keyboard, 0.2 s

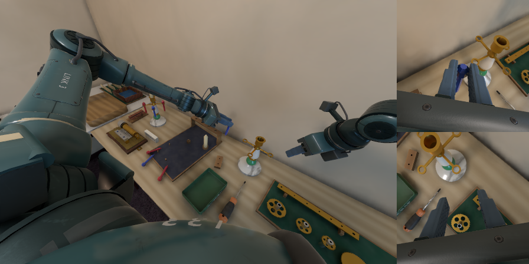R 317 335 278, -9 91 41, 98 0 22, 44. L 132 354 457, 86 51 7, 8 0 -100, 17. Base. Head 32 42. Camera 577, 0 67 74, 100 0 0

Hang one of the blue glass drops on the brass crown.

L> d13 r5 s6 e10 l4 x17
